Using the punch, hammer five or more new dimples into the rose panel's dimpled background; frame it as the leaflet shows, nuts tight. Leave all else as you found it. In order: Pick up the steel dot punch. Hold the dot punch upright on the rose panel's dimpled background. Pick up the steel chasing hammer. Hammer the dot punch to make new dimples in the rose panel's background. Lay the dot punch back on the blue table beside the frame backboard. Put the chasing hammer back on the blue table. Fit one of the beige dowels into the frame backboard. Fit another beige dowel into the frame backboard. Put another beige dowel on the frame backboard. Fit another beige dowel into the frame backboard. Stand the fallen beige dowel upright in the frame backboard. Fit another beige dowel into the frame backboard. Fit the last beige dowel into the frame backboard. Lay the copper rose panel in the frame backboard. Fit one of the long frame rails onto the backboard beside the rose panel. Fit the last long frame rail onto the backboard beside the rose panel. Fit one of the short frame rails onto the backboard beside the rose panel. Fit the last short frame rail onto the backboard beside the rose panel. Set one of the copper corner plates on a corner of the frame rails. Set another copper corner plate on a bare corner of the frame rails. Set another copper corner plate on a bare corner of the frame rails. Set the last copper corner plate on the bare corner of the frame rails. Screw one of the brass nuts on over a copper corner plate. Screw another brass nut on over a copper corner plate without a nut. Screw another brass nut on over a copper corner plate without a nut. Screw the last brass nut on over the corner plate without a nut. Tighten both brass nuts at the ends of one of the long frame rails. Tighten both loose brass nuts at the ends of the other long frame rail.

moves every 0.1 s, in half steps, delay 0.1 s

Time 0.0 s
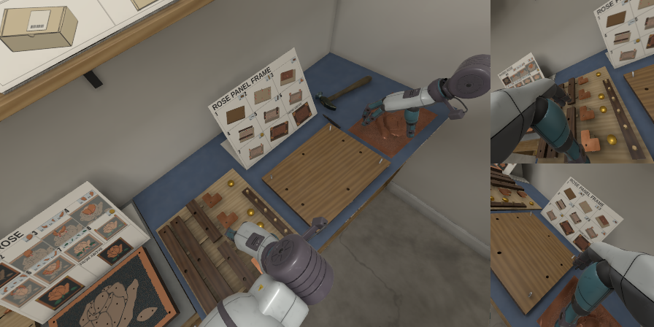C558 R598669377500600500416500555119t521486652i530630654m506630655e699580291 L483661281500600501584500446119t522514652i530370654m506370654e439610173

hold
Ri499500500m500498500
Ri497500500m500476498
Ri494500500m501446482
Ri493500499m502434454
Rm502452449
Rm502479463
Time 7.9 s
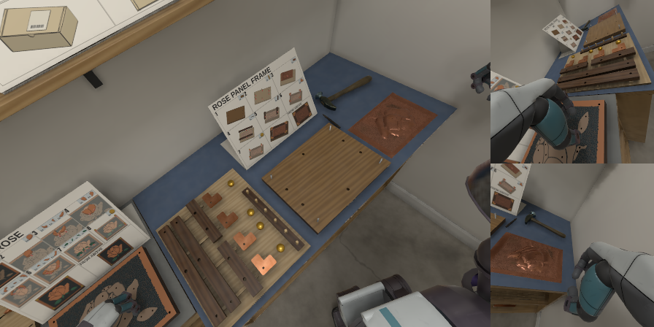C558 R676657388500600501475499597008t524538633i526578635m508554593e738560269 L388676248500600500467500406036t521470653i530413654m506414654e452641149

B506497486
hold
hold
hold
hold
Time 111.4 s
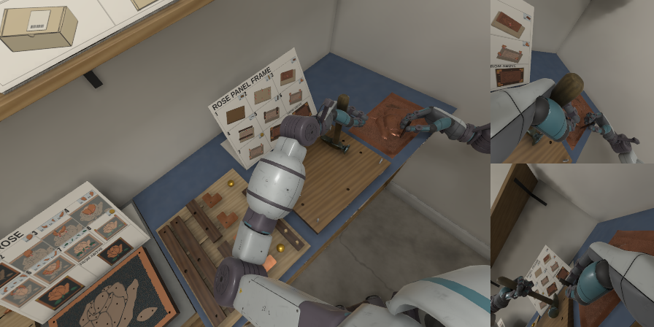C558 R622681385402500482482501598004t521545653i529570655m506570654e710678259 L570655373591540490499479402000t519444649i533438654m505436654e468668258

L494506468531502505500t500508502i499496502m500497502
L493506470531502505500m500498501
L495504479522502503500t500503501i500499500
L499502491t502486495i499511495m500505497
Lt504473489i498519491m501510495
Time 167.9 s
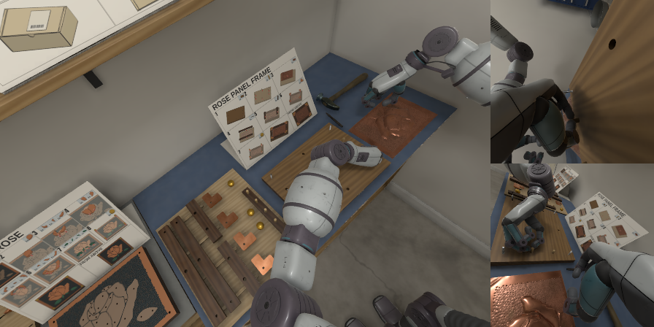C558 R601675409501600500400501502012t525536633i526581635m508555593e695643326 L581693372528561574407499536000t524456633i528432636m509445579e497645243

Lt500499500i500501500m500499500
L500502500t500501500i500499500m500501500
Lm500501500
Lt500502500i500499500
Lt500503500i499496500m500500503
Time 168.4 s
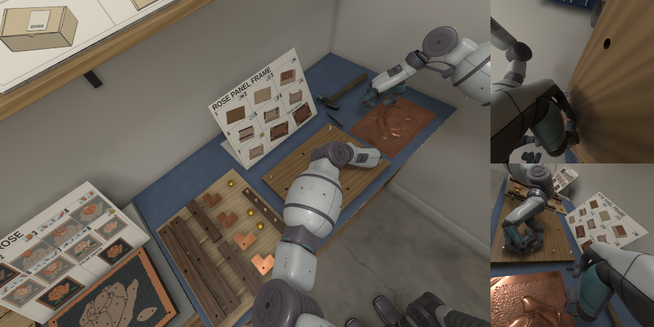C558 R601675409501600500400501502012t525536633i526581635m508555593e695643326 L581694372528561574407499536000t524457633i528431636m509445579e498646243

Lt500506500i499492499m500500507
Lt500506500i499491499m500500507
Lt500504500i499493500m500500508
Lt500501500i499494500m500500507
L503496498t500499500m500500506
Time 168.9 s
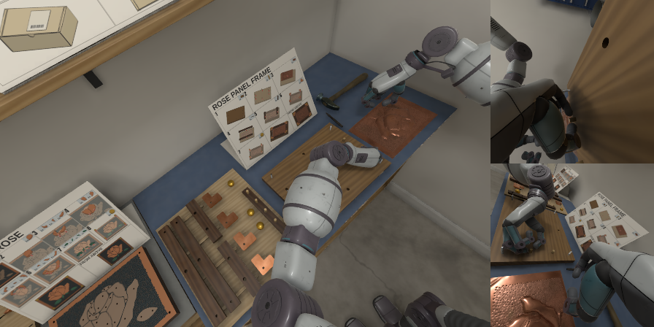C558 R601675409501600500400501502012t525536633i526581635m508555593e695643326 L581695373528561574407499536009t524463633i526422635m509446589e498645243

L504480499i499497500
L499462496
L474450482500498500500i500500501e461476484
L448450463498496501500i500501500
L423462445498494501500i500502500
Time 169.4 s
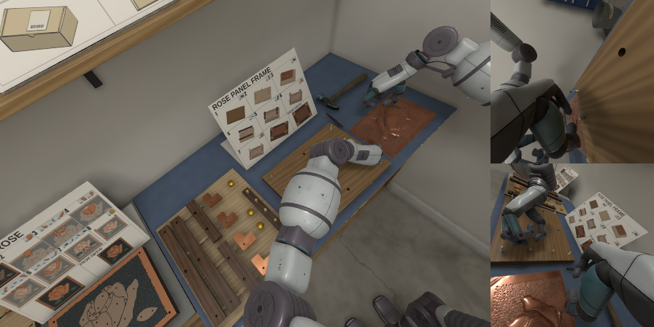C558 R601675409500600500400500502012t525536633i526581635m508555593e695643326 L576685368526562574406499534009t524462633i526420636m509446593e490641239

L409478433499492498500
L402488428499492498500e440480405
L402490430499492498500e444474407
L402494430500492500500e450472405
L402498428500492500500e456474403
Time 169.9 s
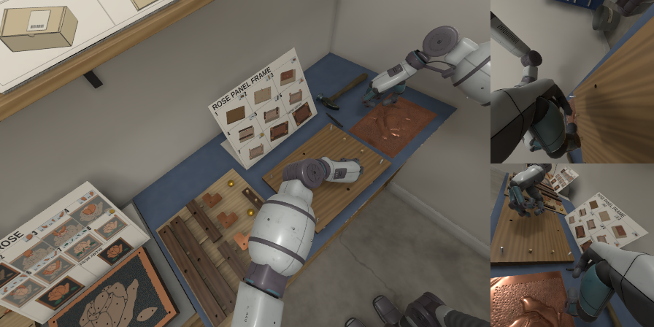C558 R601675409500600500400500502012t525536633i526581635m508555593e695643326 L550681350520562575404499527009t524462633i526421635m509446593e475635215

L402498428497492500500e460470405
L401498429497492500500e467468408
L402502430500492500500e473466408
L404506429500492500500e477464411
L402508430498492501500e479462414
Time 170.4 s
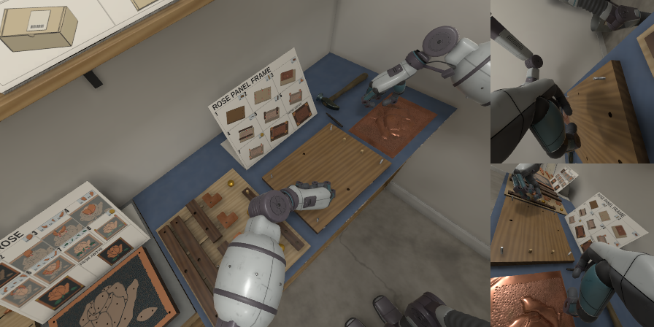C558 R601675409500600500400500502012t525536633i526581635m508555593e695643326 L523681330515563576402500519009t524462633i526421635m509446593e466626189

L402510430498492501500e483462419
L404514429497492500500e487462421
L405518431500492500500e491464427
L421528443500492500500e499476444
L445538459e504492465
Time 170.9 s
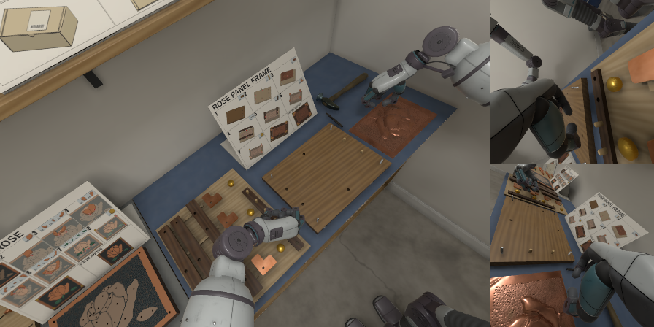C558 R601675409500600500400500502012t525536633i526581635m508555593e695643326 L498685311509564576401500512009t524462633i526421635m509446593e463616169

L470528480498498501500
hold
hold
hold
L501516509
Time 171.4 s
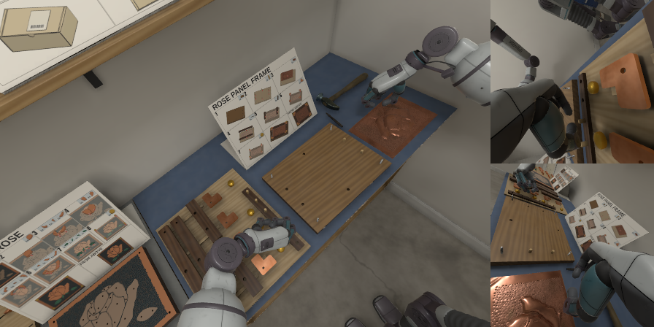C558 R601675409501600500400501502012t525536633i526581635m508555593e695643326 L494689309508564576401499511009t524462633i526421635m509446593e463616167

L502530516
L503530515
L500520507500498500500
L501510502
hold
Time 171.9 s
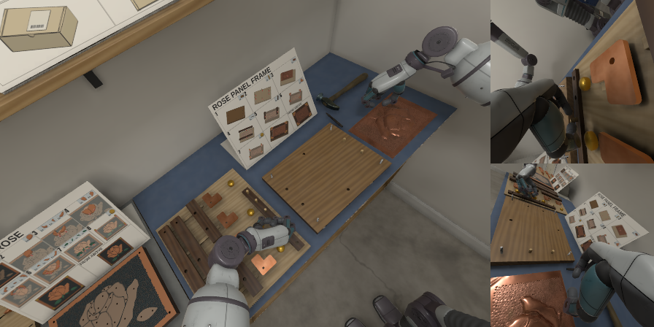C558 R601675409501600500400501502012t525536633i526581635m508555593e695643326 L494695311508564576401500510009t524462633i526421635m509446593e465621170

hold
Lt500498500i500503500
L500502500t500496500i501505500
Li501505500
Lt500497500i501505500
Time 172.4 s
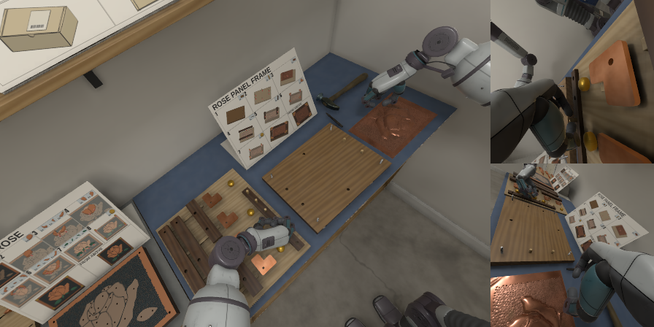C558 R601675409501600500400501502012t525536633i526581635m508555593e695643326 L494695311508564576401499510004t524459633i527426635m509446593e465621170

Lt500497500i500505500
Lt500497500i500505500
Lt500497500i500505500
Lt500496500i501505500
Lt500496500i500501500
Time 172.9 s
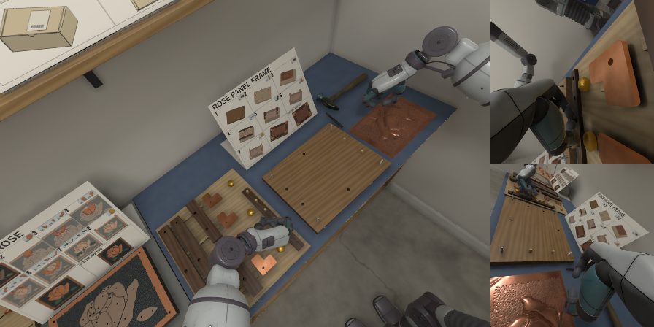C558 R601675409501600500400501502012t525536633i526581635m508555593e695643326 L494695311508564576401499510000t524456634i527432636m509446593e465621170

Lt500499499i500502498
Lt501497498i501504497m500500496
Li501505497
Lt500496498i501506498m500500496
Lt500496498m500500496
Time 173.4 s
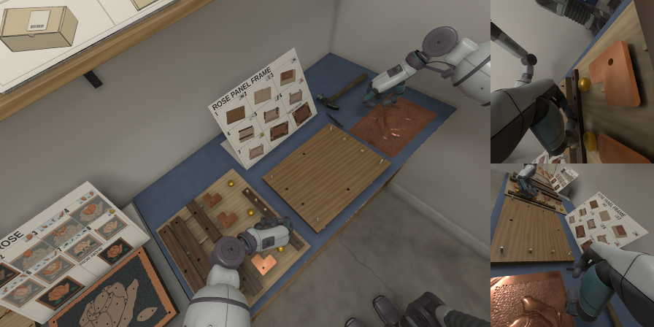C558 R601675409501600500400501502012t525536633i526581635m508555593e695643326 L494695311508564576401499510000t524456633i527432636m509445589e465621170

Li501505497m500500496
Lm500500496
Lm500500496
L500492500
L500480500m500500496
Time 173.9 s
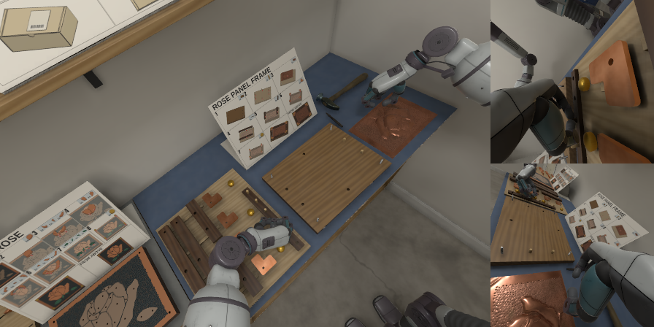C558 R601675409501600500400501502012t525536633i526581635m508555593e695643326 L494694311508564576401499510000t524456633i527432636m509445583e465621170

L501460504
L504438509e483470500
L516434533500504500500m500499498e485480523
L534450567502510499500e495510561
L548470593502512499500
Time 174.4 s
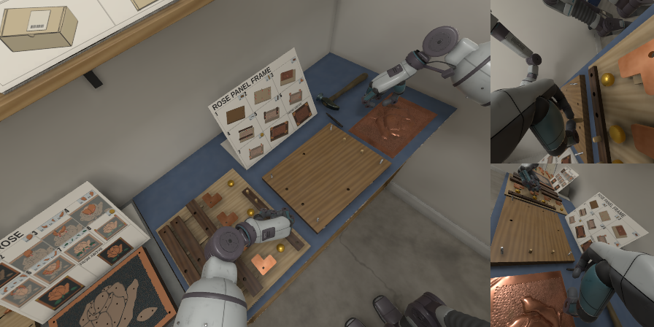C558 R601675409501600500400501502012t525536633i526581635m508555593e695643326 L498680319510564576401499513000t524456633i528433635m509444579e462617176

L551486604500512500500
L551490607502512499500
L551494604502512499500e521532613
L553498603501510502500e524524614
L553500603501510502500e531522614
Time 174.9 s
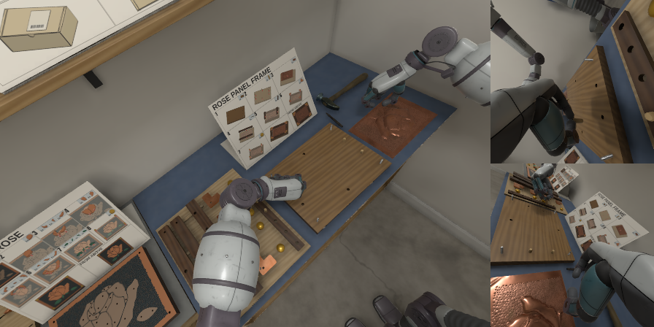C558 R601675409501600500400501502012t525536633i526581635m508555593e695643326 L512678347519563575403500525000t524456633i528433635m509444578e467627206

L553506603502512499500e539520615
L551510604503512500500e542516615
L548516596503510500500e546512607
L542530581501508502500
L528540559501504502500
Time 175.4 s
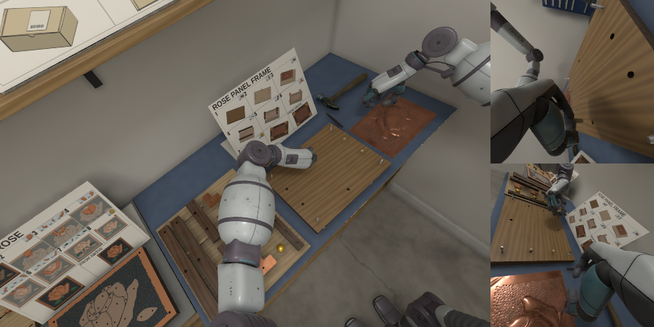C558 R601675409501600500400501502012t525536633i526581635m508555593e695643326 L526682373528562574406500535000t524456633i528433635m509444578e480632236

L514550527
L504544505
L500518500
L497502500500500500500
hold
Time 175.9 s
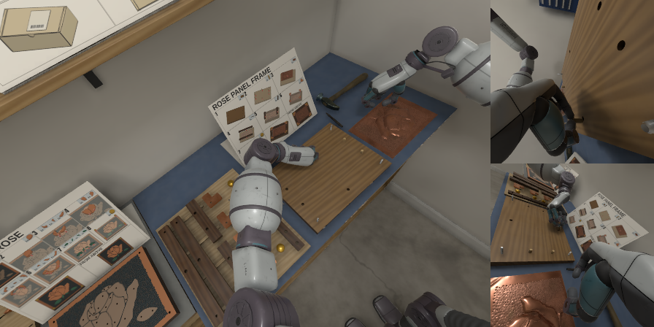C558 R601675409501600500400501502012t525536633i526581635m508555593e695643326 L528690377528562574407500536000t524456633i528433635m509444578e485635240

hold
L501498502490500500500
L501496502479500498500
L502496503476500498500
L502502503478500497500
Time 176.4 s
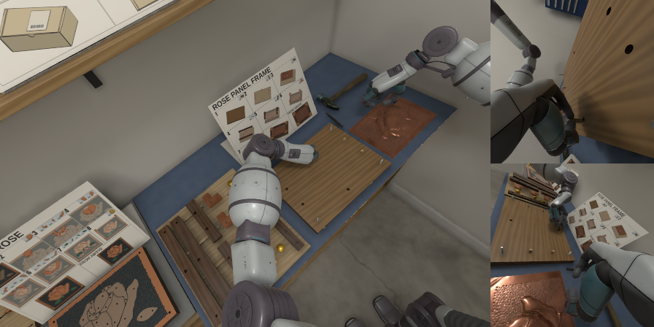C558 R601675409501600500400501502012t525536633i526581635m508555593e695643326 L528690377529570566407505536000t524456633i528433635m509444578e485632245

L502506503486500498500
L500510500e500494510
L500508500
hold
Lt501495498i500503500
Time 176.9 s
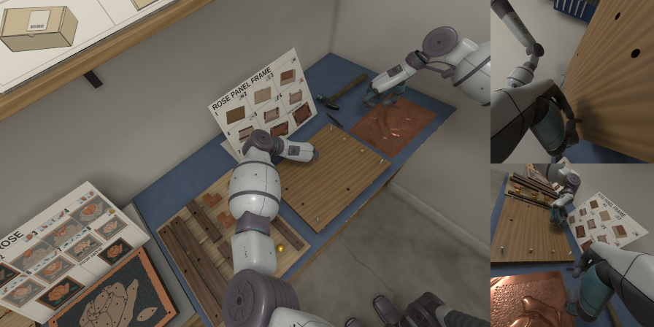C558 R601675409501600500400501502012t525536633i526581635m508555593e695643326 L528691377530573561407508535000t524456633i528433634m509444578e486631248

L501504502
hold
L501512502
L501516502t501496498i500502499
L501516502t500499500i500501500
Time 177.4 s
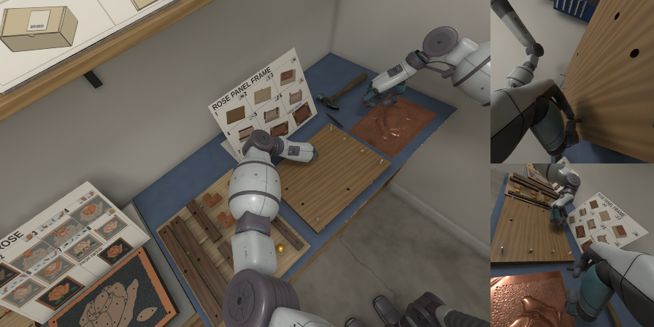C558 R601675409501600500400501502012t525536633i526581635m508555593e695643326 L528693377530573561407508535000t524453632i528435635m509444578e486631248

Lt499504501i499494500m500501505
L500498500t500506501i499493500m500501506
Lt500507500i499491500m500502509
Lt501508500i499491501m500500507
Lt500505500m500500507
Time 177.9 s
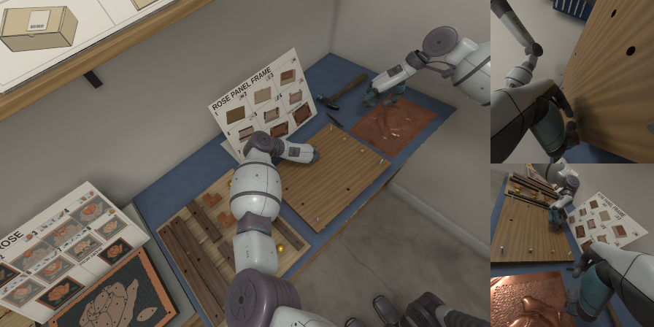C558 R601675409501600500400501502012t525536633i526581635m508555593e695643326 L529693377530573561407508535005t524461633i527425635m509446588e487631248

Lt500501500
L500498500m500500503
L500480500t500499500
L496462495
L478454469501496502500
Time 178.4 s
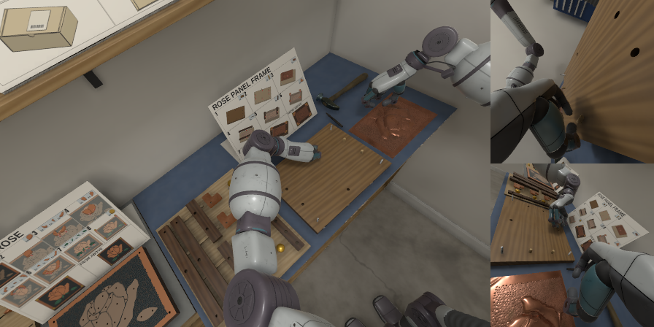C558 R601675409500600500400500502012t525536633i526581635m508555593e695643326 L528689377529573561407508535008t524462633i526421636m509446592e485630247

L457460437504492502500e443488418
L438472412506490501500e437490390
L430482400507488500500e443492375
L426492396508488501500e452492369
L426498396508488501500e460488371
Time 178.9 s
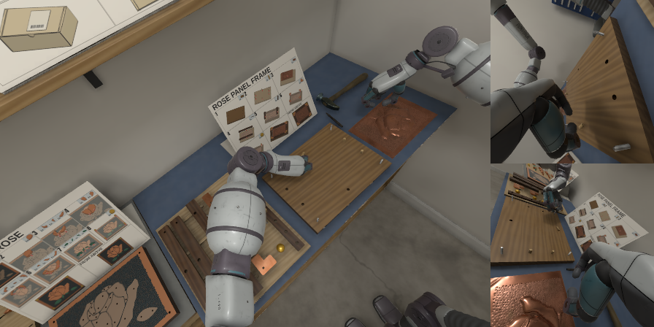C558 R601675409500600500400500502012t525536633i526581635m508555593e695643326 L512682354521570568403504526008t524462633i526421636m509446592e470627218

L427502397507488502500e467484373
L429506396507488502500e473480376
L429510396507488500500e480476378
L430514400507488500500e487474388
L440528418507490502500e497482411
